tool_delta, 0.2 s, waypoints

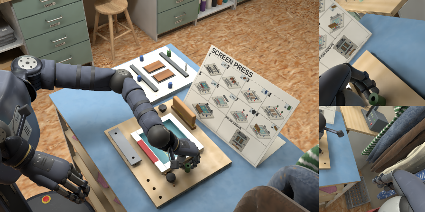R -237 734 425, 0 100 0, 99 0 -15, 96, tips 15 -12 123, 21 106 124, 4 106 125, -13 107 122, -28 104 102. L 105 1027 678, 0 100 0, -95 0 -32, 14, tips 15 -33 124, 24 -63 125, 6 -62 124, -10 -40 64, -21 -40 57. Base. Camera 1933, 0 72 69, 100 0 0

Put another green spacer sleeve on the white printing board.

R500501500t500500500 L500500504500500500486t501492498i499504499m500503499r500500497l500500498 B500500500
